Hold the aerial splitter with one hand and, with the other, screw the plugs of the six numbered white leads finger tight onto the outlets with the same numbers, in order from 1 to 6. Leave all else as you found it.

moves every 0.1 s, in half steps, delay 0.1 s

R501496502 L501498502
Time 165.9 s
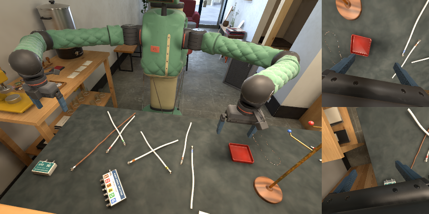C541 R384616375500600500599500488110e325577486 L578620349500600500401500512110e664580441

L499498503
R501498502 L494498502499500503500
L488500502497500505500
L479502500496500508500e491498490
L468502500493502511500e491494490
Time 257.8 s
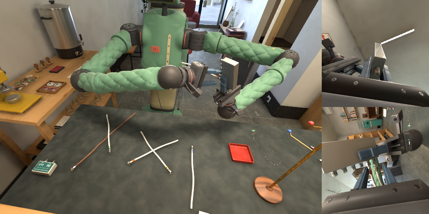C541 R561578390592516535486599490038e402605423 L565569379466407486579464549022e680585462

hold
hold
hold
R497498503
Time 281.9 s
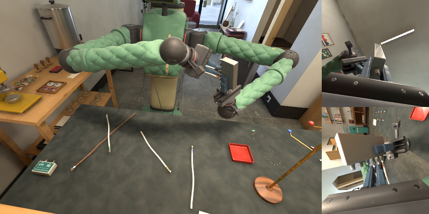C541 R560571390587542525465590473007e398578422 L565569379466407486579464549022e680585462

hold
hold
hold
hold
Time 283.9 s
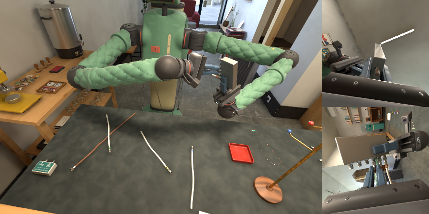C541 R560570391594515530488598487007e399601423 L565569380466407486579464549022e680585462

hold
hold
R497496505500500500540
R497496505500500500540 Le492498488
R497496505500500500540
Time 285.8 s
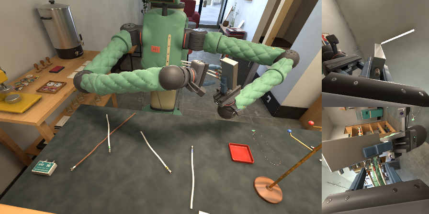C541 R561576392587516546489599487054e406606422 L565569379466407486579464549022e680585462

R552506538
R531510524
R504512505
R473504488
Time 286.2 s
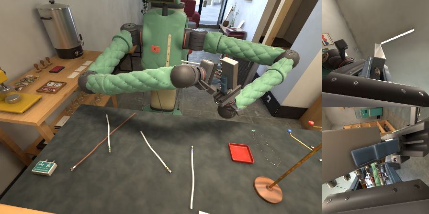C541 R570579397587517546488598487055e412606420 L566569380466407486579464549022e680585462

R452494473
R440488464
R443486466
R464484478
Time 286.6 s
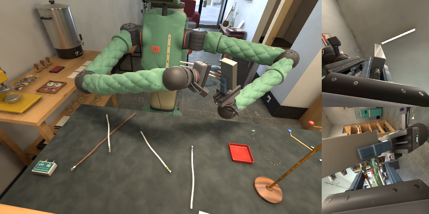C541 R562578392587517546488598487056e407607421 L565570379465407486578463550022e680585462

R488484495
R519490515
R541500531
R554506539 L499496503
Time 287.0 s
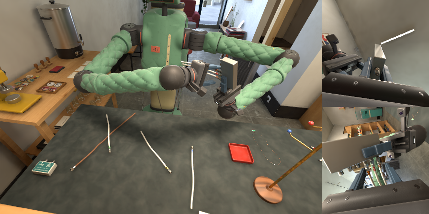C541 R562576392587517546488598487054e406606422 L565569379466407486579464549022e680585462

R550508539e537504490
R531510524e525504494
R504512507
R475502487
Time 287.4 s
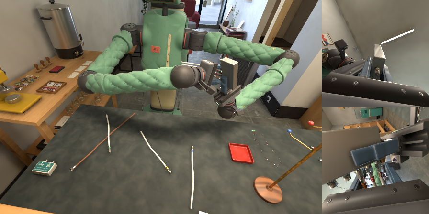C541 R570579397587517546488598487054e411606420 L566569379466407486579464549022e680585462

R452492473 L497494503
R440486464
R443486466
R464484478
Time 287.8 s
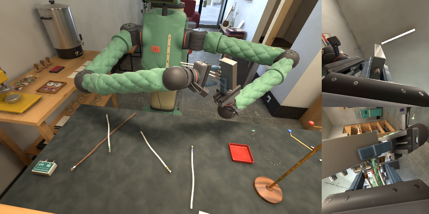C541 R562577392587517546488598487055e407606421 L565570379465407486578463550022e680585462

R486484494
R520490517
R544500532 L499496503
R554508539
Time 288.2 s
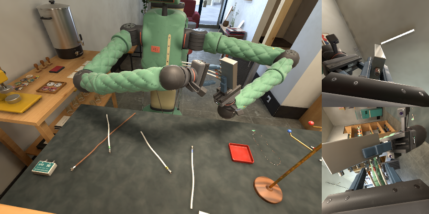C541 R562576392587517546488598487054e406605421 L565569380466407486579464549022e680585462

R549508537
R529510524
R504510507
R475504487
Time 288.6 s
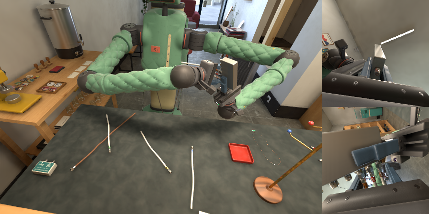C541 R570579397587517546488598487054e411606420 L566569379466407486579464549022e680585462

R454492473 L497494503
R440488464
R443486466
R464484480
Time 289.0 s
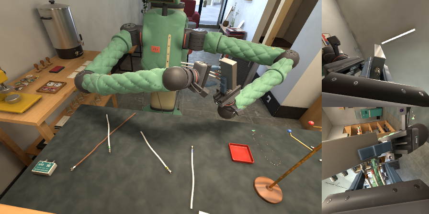C541 R562578392587517546488598487055e407606421 L565570379465407486578463550022e680585462

R488482495
R520490517
R541500531 L499496503
R554508539
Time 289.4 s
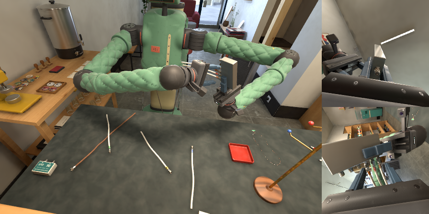C541 R562576392587517546488598487054e406605421 L565569380466407486579464549022e680585462

R552508538
R531510526
R504512507
R475502487
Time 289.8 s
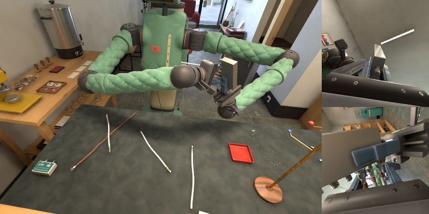C541 R570579397587517546488598487054e411606420 L566569379466407486579464549022e680585462

R454492473 L497494503
R440486464
R443486466
R462490479
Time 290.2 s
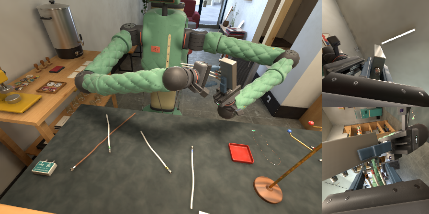C541 R562578392587517546488598487055e407606421 L565570379465407486578463550022e680585462

hold
hold
R498498501
hold
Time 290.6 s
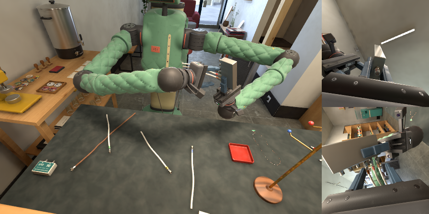C541 R559577390587516546488598487055e405606422 L565570380466407486579463550022e680585462

hold
R499492503
R504486507
R523490518
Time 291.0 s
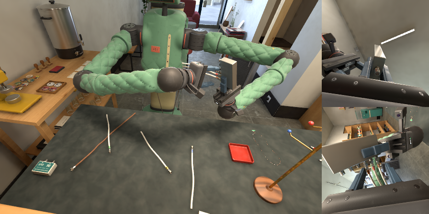C541 R559576389587516546488599487054e405606422 L565569379466407486579464549022e680585462

R542500533
R554508539
R552508538
R531510526
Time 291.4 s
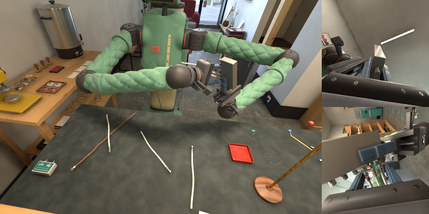C541 R568577395587517546488598487054e409606421 L565569380466407486579464549022e680585462

R504512507
R475504487
R454492473
R440486464
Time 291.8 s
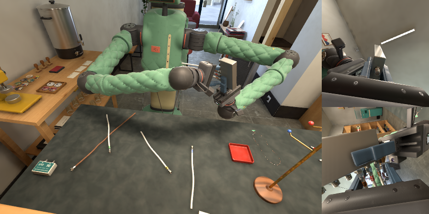C541 R568579395587517546488598487055e411607420 L565570379466407486579463549022e680585462

R443486466
R464484480
R489482497
R520490517
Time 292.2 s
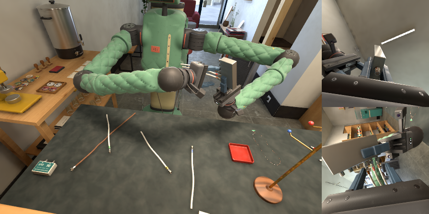C541 R559576390587517546488598487054e406606422 L565569380466407486579463550022e680585462

R543500530
R554508539
R552508538
R531510524
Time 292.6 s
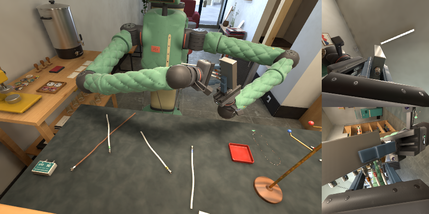C541 R568577395587517546488598487054e410606421 L565569379466407486579464549022e680585462

R504512507
R473502488
R454492475
R442486464
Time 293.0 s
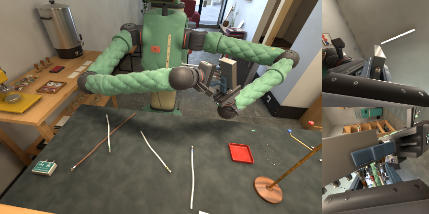C541 R568579395587517546488598487055e411607420 L565570379466407486579463550022e680585462

R443486466 L499494503
R462482479
R489482497
R523490518
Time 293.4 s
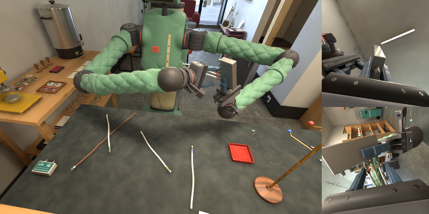C541 R559576389587517546488598487054e406606422 L565569379466407486579464549022e680585462

R544502532
R553508540 L499494503
R550508539
R531510526
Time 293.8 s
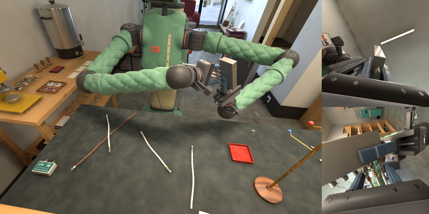C541 R566577394587517546488598487054e410606421 L565569379466407486579464549022e680585462

R506512506 L497496503
R475502487
R454492473
R443486466
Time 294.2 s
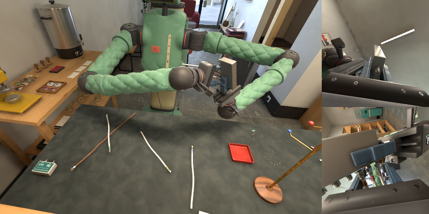C541 R568579395587517546488598487055e411607420 L565569379466407486579464549022e680585462

R443484466
R466476479499506498500
R488470495497510499500
R501472504493514504500
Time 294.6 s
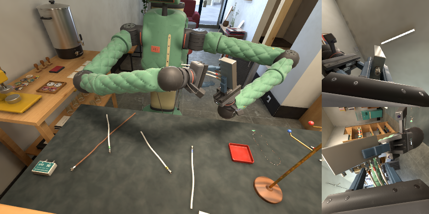C541 R559576389588516545488598487054e405606422 L565569379466407486579463550022e680585462

R505480503490514509500
R504486501488514514500
R503490501486514515500
R500490500486514515500
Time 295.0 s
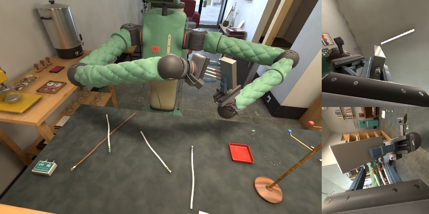C541 R560572389591526533479596482054e402597422 L565569379466407486579464549022e680585462

R503492501488514514500e494436500 Le495504491
R503490501486512515500e497434499
R503492501484512516500e501432502
R502494499481512521500
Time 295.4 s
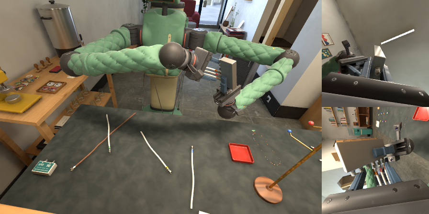C541 R561571389590538522468591475054e398582422 L565569379466407486579464549022e680585462

R502502499479512526500
R502492499485508517500
hold
hold
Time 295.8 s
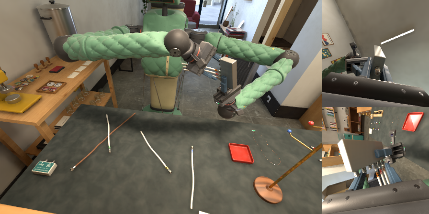C541 R562571388585551511454583468054e398565424 L566569380466407486579464549022e680585462

hold
hold
hold
hold
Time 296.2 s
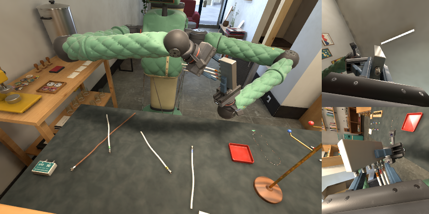C541 R562571388585551511454583468054e398564424 L565569379466407486579464549022e680585462

hold
hold
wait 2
R496498508504498486500
R495500510507494470500
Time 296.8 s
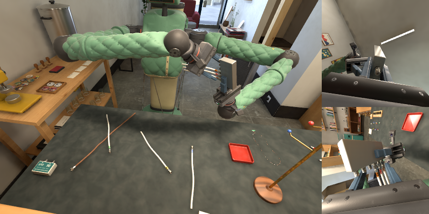C541 R562571388585551511455583468054e398564424 L565569379466407486579464549022e680585462

R492502509514490464500
R494498506519486467500
R494504506519480475500
R492514507517474482500
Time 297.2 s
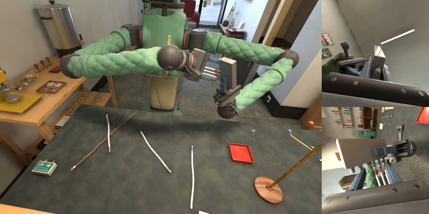C541 R561572389593529522477594475054e396586423 L565569379466407486579464549022e680585462

R489518506515472487500
R494518506513474488500
R516514518508482491500
R541512531
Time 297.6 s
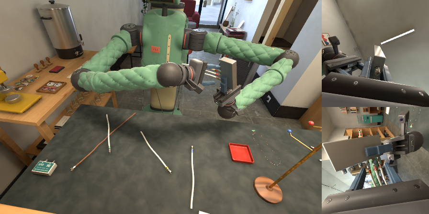C541 R560576390590517541490598482054e403604422 L565569379466407486579464549022e680585462

R556508539
R551508536
R530510522
R506512505
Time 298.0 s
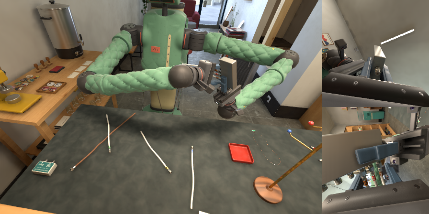C541 R571579397589516543491598482054e410607421 L566569380466407486579464549022e680585462

R474502485
R452492473
R439488465
R439486467
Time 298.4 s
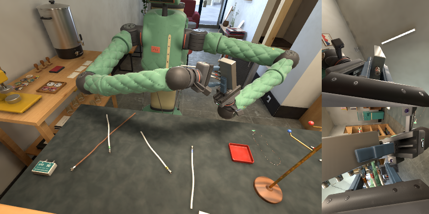C541 R565579393589517543491598481055e408608421 L565570379465407486578463550022e680585462

R462484480
R486484496
R520492517
R543500530 Le494494489
